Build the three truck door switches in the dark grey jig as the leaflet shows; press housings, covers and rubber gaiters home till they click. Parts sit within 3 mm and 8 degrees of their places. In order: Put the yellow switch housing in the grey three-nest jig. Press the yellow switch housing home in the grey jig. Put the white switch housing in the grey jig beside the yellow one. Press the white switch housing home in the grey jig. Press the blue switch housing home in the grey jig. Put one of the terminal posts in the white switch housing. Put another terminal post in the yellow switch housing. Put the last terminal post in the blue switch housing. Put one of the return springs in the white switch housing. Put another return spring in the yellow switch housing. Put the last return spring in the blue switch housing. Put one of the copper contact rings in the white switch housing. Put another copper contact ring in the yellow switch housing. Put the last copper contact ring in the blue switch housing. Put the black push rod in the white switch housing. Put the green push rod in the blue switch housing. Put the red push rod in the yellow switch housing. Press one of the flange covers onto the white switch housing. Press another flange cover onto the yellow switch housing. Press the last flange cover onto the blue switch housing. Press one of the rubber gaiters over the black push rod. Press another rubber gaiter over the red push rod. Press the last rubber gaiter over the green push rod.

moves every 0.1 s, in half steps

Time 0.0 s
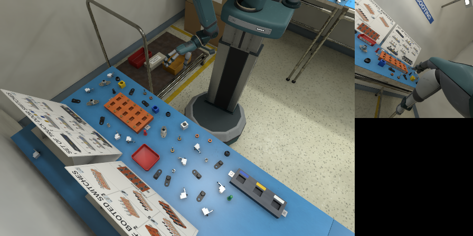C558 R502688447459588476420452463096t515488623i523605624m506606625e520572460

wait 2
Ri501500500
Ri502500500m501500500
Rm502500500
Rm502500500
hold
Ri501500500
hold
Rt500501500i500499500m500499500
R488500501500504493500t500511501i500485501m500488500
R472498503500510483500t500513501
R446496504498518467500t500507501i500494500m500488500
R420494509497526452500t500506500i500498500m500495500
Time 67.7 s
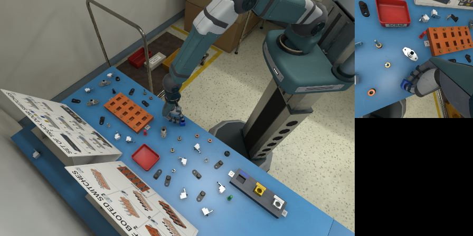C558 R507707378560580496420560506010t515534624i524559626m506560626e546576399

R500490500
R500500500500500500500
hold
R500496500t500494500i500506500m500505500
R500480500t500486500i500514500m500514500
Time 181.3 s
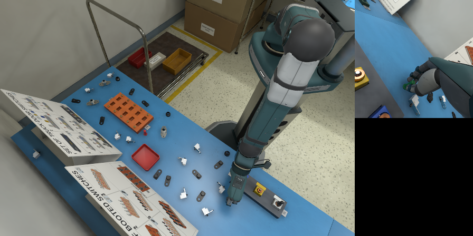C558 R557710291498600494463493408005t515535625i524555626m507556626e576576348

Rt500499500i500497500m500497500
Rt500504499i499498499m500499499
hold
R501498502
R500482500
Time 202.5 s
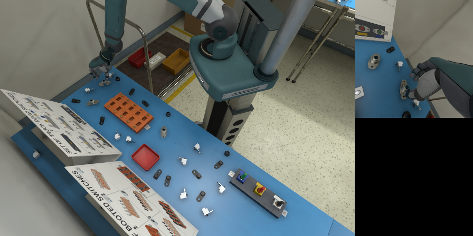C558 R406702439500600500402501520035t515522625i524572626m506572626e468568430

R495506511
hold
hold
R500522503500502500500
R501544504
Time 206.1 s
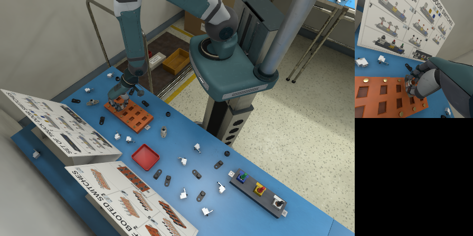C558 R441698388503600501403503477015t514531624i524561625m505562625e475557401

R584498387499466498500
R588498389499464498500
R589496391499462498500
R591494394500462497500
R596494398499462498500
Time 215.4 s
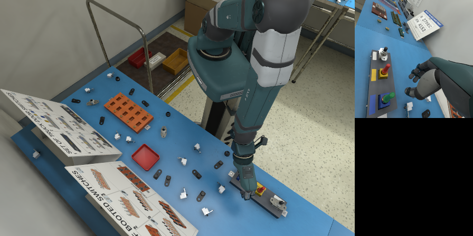C558 R563694297506600497511497401024t515527624i524566625m506567625e548557347

B548500500
B545500500
B533500500
B516500500
B504500508
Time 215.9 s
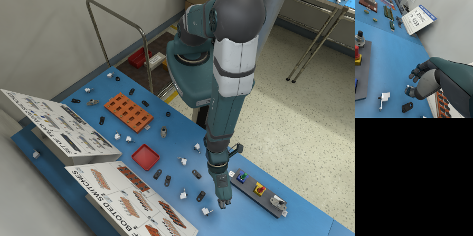C558 R543694290506600498511497401024t515527624i524566625m506567625e530557341

B499500524
R503500500 B499500543
B499500553
B500500552
B500500541
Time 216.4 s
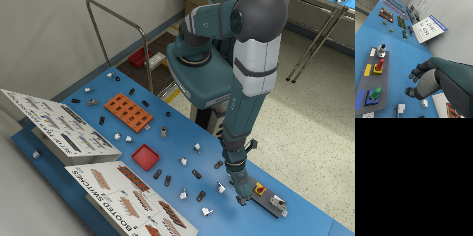C558 R562694294507600498525497403024t515527624i524566625m506567625e541558342

B500500523
hold
R497500500
hold
hold
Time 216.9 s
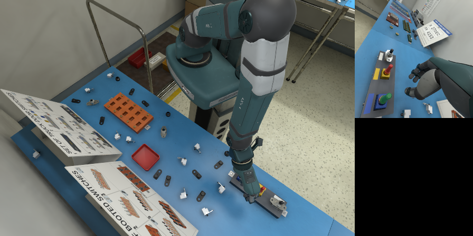C558 R566694295507600499529497404024t515527624i524566625m506567625e544558342

hold
R476500505501504502500t500495500i500505500m500505500
R450502509501508502500
R416502517502516503500
R389504521504522505500
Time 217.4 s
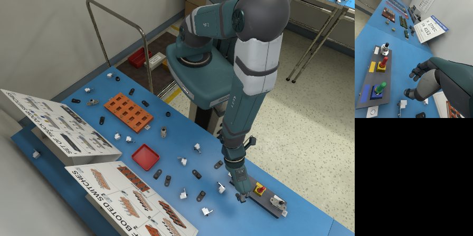C558 R557695297505600499523498403033t515523624i524571625m506571625e538557341

R373504526505526504500
R367504528505528504500
R365506532506530505500
R365506536506530505500
R366504541505532504500
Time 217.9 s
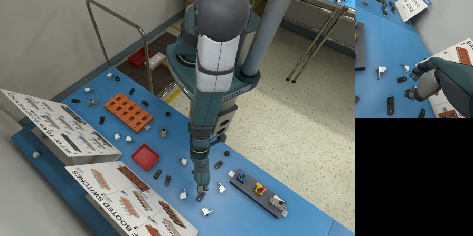C558 R523696305502600503497503400034t515522624i524571625m506572625e519555339

R367504548505536504500
R368506554506536501500
R372506561506538501500
R373504567504540502500
R375504573504540502500
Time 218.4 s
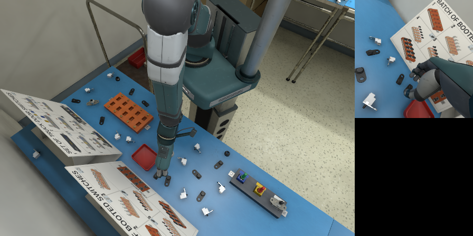C558 R491697319503600507463507407034t515522624i524571625m506572625e496555344

R379504578504542502500
R382504583503542500500
R386502588503544500500
R388502591503544500500
R389502593501544502500
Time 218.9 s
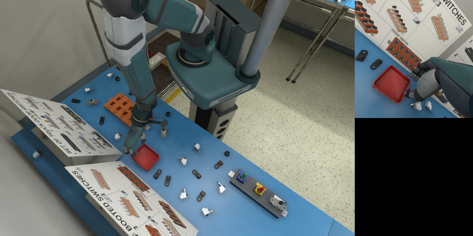C558 R461698340507600507431510429034t515522624i524571625m506572625e473555358

R392500596500544503500
R397500600500542503500
R399500603500542503500
R401498605501540504500
R402498606501538504500
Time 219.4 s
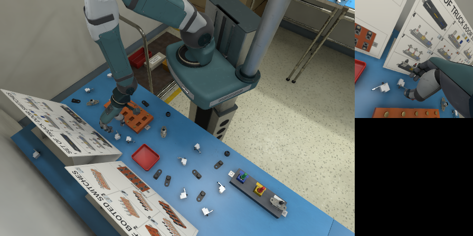C558 R435698364507600503409508460034t515522624i524571625m506572625e459555379

R403498608499538506500
R406498608499536506500
R408498609500532507500
R408500609500530507500
R412506606499528506500
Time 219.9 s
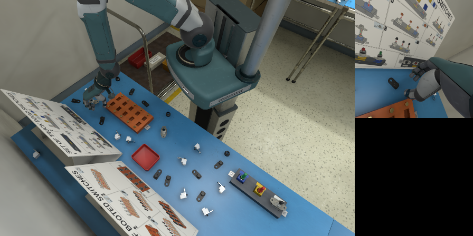C558 R411698391503600500400503491034t515522624i524571625m506572625e452557399

R417512600499526506500
R438522575501518504500
R461526548501510504500
R483518525
R495506511
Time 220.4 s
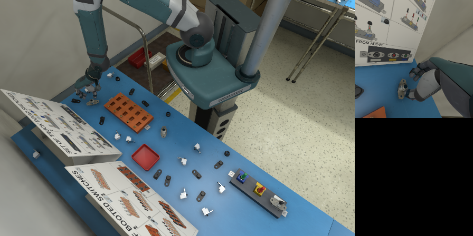C558 R397703407500600500400500505034t515522624i524571625m506572625e446564409

hold
hold
R497522500
R497542500
R497550500
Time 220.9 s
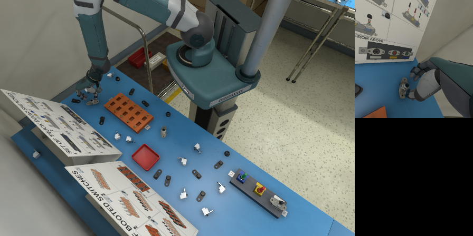C558 R396707407500600500400500505034t515522624i524571625m506572625e444569409

R498544501
R501526502
R500508500
hold
hold
Rt501505500i500496500m500495500
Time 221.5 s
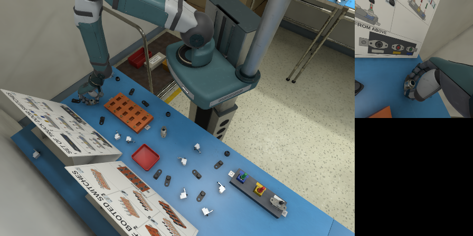C558 R396713407500600500400500505034t515522624i524571625m506572625e441574409

hold
Ri500496500m500495500
Rt500504500i500496500m500495500
Ri500496500m500495500
Rt500503500i500496500m500495500
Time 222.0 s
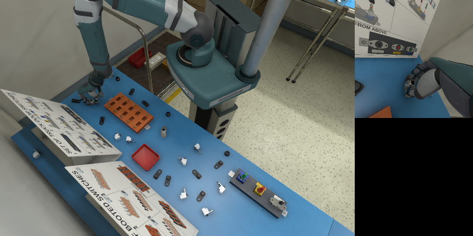C558 R396713407500600500400500505021t515528624i524565625m506564625e441574409

Rt500504500i500496500m500495500
Rt500499500i500496500m500501500
Ri500498500m500501499
Rt501510498i499497499m500494498
Rt502519495i498494498m500490497
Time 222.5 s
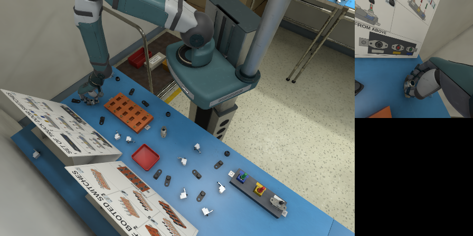C558 R396713407500600500400500505018t515528624i524562625m506562625e441574409

Rt501513497i499496499m500493498
R500496500t501514496i499494498m499493497
R500480500t501517495i499493498m499492497
R500462500t501518494i498492497m499491496
R502450499
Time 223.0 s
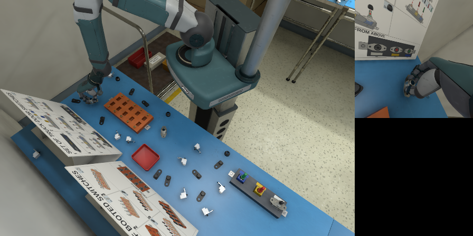C558 R396709407500600500400500505016t516531624i524562625m506561625e443570409

R507444492499498498500
R525442467499494496500
R547444439497490492500
R562450415497486490500t500518494i499491497m500490496
R573458403496482488500t500520493i499490497m500489495
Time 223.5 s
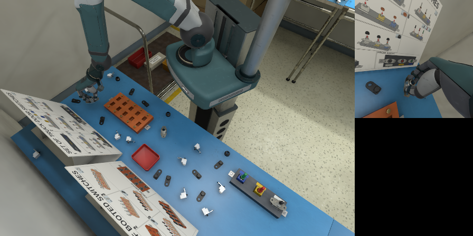C558 R405694396505600498400504498015t516531624i523562625m506561625e453555402

R576466397496478488500t501523491i499489496m500488494
R579470395498476487500t501524491i498488496m500487494
R583472393499474488500
R586476393499472488500
R590480392500470490500
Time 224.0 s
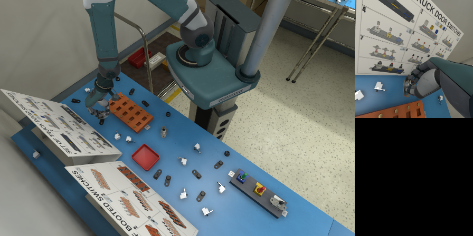C558 R427686370515599500404514476015t516531624i524562625m506561625e466545388

R591482394500468490500
R595484396501464492500
R599488398501462494500
R604494402501462494500
R609496406499460496500
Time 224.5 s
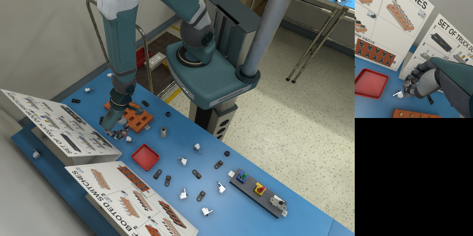C558 R452682345520598507418521446015t516531624i524562625m506561625e480540374

R613500410500458497500
R619502416499456498500
R623504421499456498500
R626504425497456500500
R630504430496454501500
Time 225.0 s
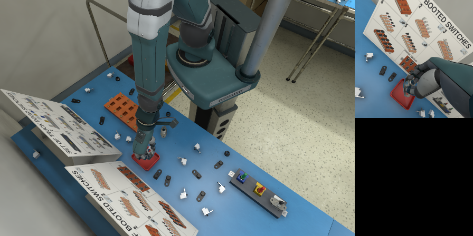C558 R481683325516598515446521419015t516531624i524562625m506561625e495540361

R634506437496454501500
R636506443496454501500
R637506450494454502500
R637504454491456501500
R640504458491458501500
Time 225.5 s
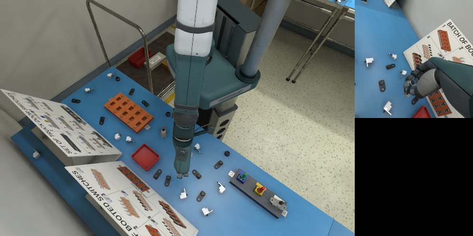C558 R514684311507599515483516403015t516531624i524562625m506561625e514542353

R642504464493458500500
R641502466491458501500
R642502471490460500500
R642502474490462500500
R640502475489464498500
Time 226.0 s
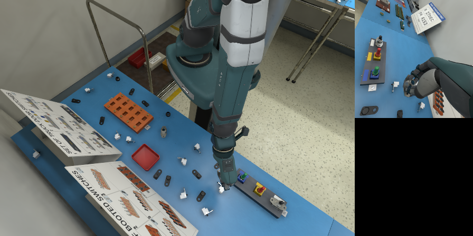C558 R549685303501600509520509403015t516531624i524562625m506561625e533545350

R641504476490466497500
R638508479490468497500
R627514481490470497500t500523491i498489496
R599522487493478498500
R564524493496488498500
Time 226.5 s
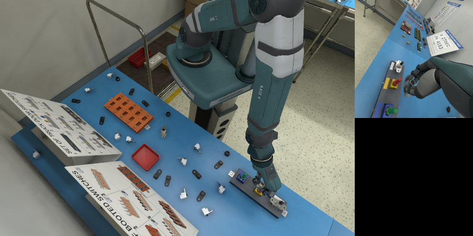C558 R581687297500600502546502411015t515531624i524562625m506561625e549553349

R530518498496494498500
hold
R504500502
hold
hold
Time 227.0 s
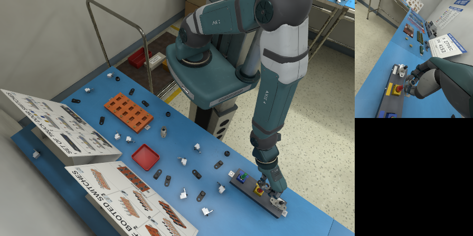C558 R585690297501600500548500412015t515531624i524562625m506561625e552555348

R500500500
R501506502498498501500
R502514503492492503500
R502522503492490503500
R502530503
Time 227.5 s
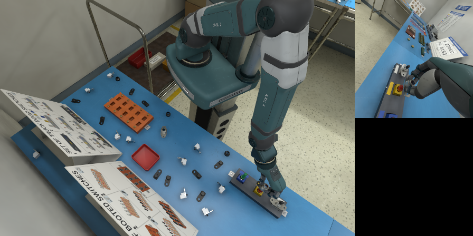C558 R585693297499600497553498415015t515531624i524562625m506561625e553557346

R501536502498498501500
R500542500
R500544500
R498542501
R498528501
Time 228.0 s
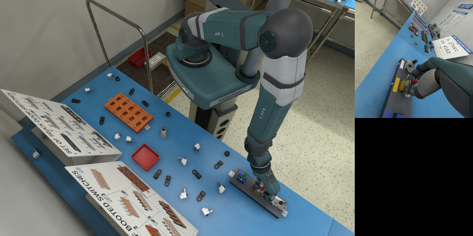C558 R585704297499600496553498415015t515531624i524561625m506561625e556566341

R498514501
hold
Ri498490497m499486493
hold
R500508500
R500514500
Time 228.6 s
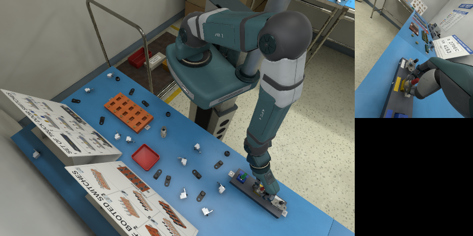C558 R585705297499600496553497415015t514531624i524561625m506561625e556568341

R500520500
R500526500
R498528501500500500500t503525491i498490496m500488495
hold
hold
hold
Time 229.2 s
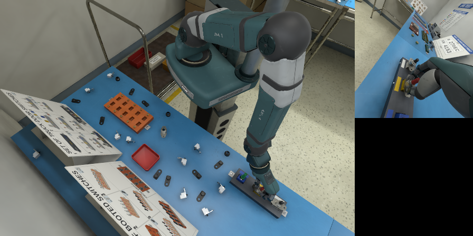C558 R585705297499600496553497415015t514531623i523561625m506561625e557568340

R499516498
R500506500
R500500500
R500496500
R498494501
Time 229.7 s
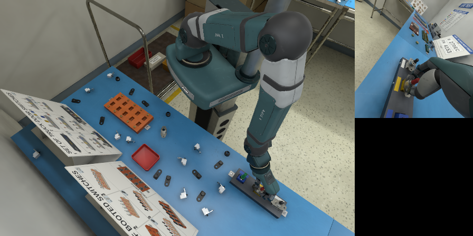C558 R585705297499600496553498415015t515531624i523562625m506561625e556568341

hold
R500496500
hold
R498498501
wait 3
Rt502520493i499490497m499489495
Rt501509498i500496499m500495498
Rt500499500i500501500m500501500
Rt500497500i499503500m500503500
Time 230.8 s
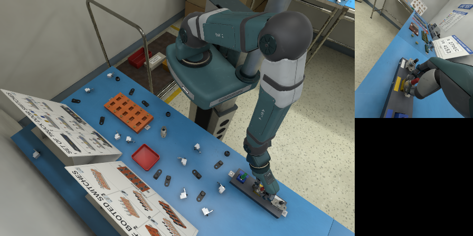C558 R585705297499600496553497415017t515530624i524563625m506562626e556568341

Rt500497500i499503500m500503500
hold
hold
R500486500
R502466499
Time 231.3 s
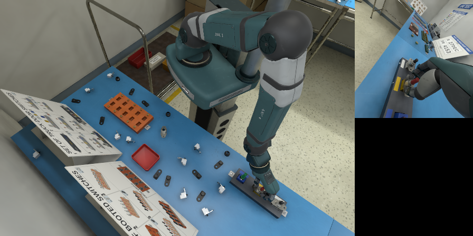C558 R585704297499600496553497415023t515527624i523566625m506565626e556567341

R500450500m500502500
R498446501
R488450507500502500500
R472458513500504500500i501501500
R439470525500510500500
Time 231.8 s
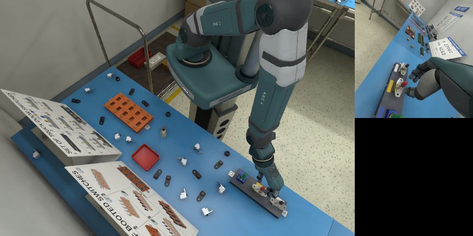C558 R583691298499600496552497415024t515527624i523566625m506567626e551555347

R407482538500516500500
R391488544500520500500
R390490546501522502500
R410492536501518502500
R436496524501514502500
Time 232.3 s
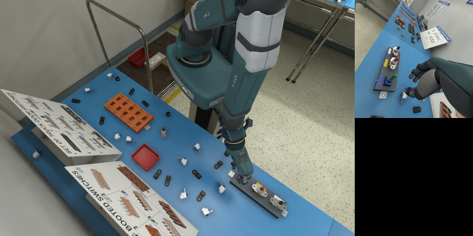C558 R557687309499600496537497407024t515527624i524567625m506567626e539548349

R462498513
hold
R496500501
hold
hold
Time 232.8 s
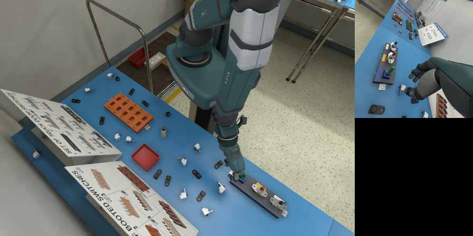C558 R553687311498600496534497406024t515527624i524567625m506567626e537547349

B500500508
B500500524
B500500542
R503500500 B500500556
B500500562
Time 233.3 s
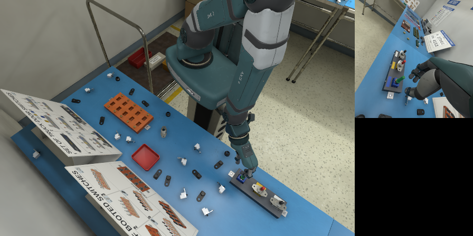C558 R566687314499600496546497411024t515527624i524567625m506567626e544547350

B500500561
B500500551
B500500536
B500500518
B495500503
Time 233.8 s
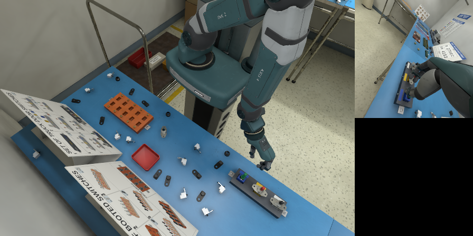C558 R580687320499600496558497419024t515527624i524567625m506567626e554547353

R497500500 B485500498
B472500498
B460500499
B450500499
B443500500
